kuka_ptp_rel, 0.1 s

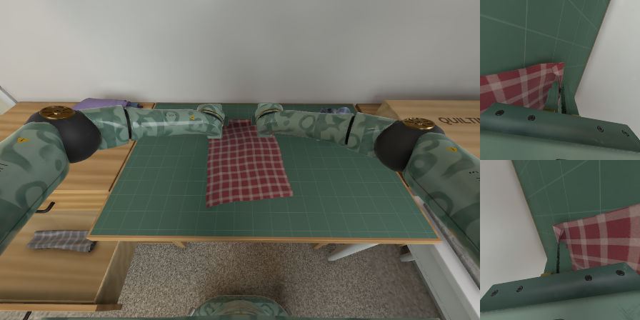R joints 88 15 -99 68 46 -62 8, 730 -82 831, 77 0 -64, -64 0 -77, 2. L joints 92 14 -108 69 49 -59 12, 726 84 829, 77 -1 -64, 64 -1 77, 8. Torso joints 253. Base. Head 0 52. Camera 178 0 1281, 62 0 -78, 0 -100 0

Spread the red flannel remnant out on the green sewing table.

R: PTP_REL {A1 -0.05, A2 -1.69, A3 0.12, A4 -4.16, A5 0.68, A6 2.40, A7 -2.67}
R: GRIP(1.8)
L: PTP_REL {A1 -0.27, A2 -1.50, A3 0.18, A4 -3.91, A5 0.92, A6 2.20, A7 -2.78}
